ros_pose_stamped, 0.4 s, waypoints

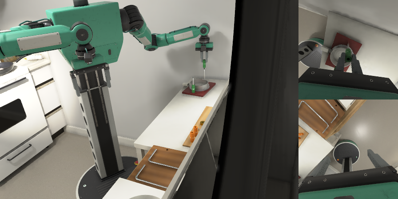R 485 -125 370, 0 0 -100, 0 -100 0, 110. L 72 746 179, -1 0 -100, 74 67 -1, 18. Base. Camera 1375 -326 724, -81 39 -43, 48 87 -11
right_pose: {position: {x: 0.4847, y: -0.1250, z: 0.3700}, orientation: {x: 1.000, y: 0.000, z: -0.001, w: 0.001}}
right_gripper: {position: 0.1100}
left_pose: {position: {x: 0.0724, y: 0.7457, z: 0.1790}, orientation: {x: -0.408, y: -0.913, z: 0.004, w: 0.004}}
left_gripper: {position: 0.0183}
base: {forward: 0.0000, left: 0.0000, turn_left: 0.000}

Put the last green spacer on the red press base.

right_pose: {position: {x: 0.4845, y: -0.1251, z: 0.3700}, orientation: {x: 1.000, y: 0.000, z: -0.001, w: 0.000}}
left_pose: {position: {x: 0.0717, y: 0.7460, z: 0.1694}, orientation: {x: -0.407, y: -0.913, z: 0.004, w: 0.004}}
left_gripper: {position: 0.0000}
base: {forward: -0.0001, left: 0.0000, turn_left: 0.000}
